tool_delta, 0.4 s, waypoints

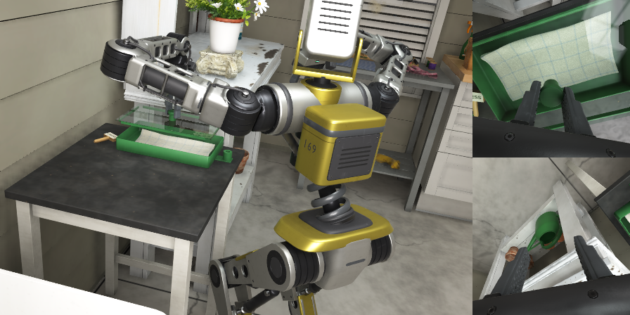R 246 386 1449, -21 95 21, -71 0 -71, 60. L -139 485 1348, 0 100 0, 73 -1 -68, 29. Base. Camera 609, 5 41 91, 99 -12 0

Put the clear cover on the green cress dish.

R500500500500500499500 L500500509500501501471
